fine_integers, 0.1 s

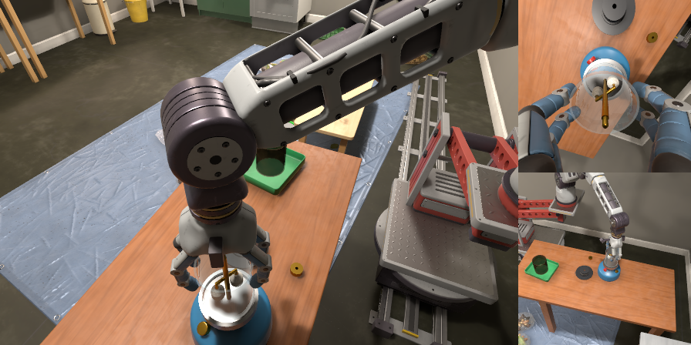R 770 -537 923, 0 -1 -100, -45 90 0, 74, tips 19 -45 147, 18 44 146, -18 44 146, -18 -44 146. Camera 956 -406 1337, -67 -28 -69, -40 92 1
76967,-53720,92304,7183,-30521,85,7382,1874,-4545,14657,1842,4437,14642,-1842,4351,14640,-1842,-4438,14650

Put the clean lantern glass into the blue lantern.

76966,-53719,91992,7183,-30521,89,5891,1849,-3285,14567,1842,2326,14352,-1842,2396,14373,-1842,-2170,14357
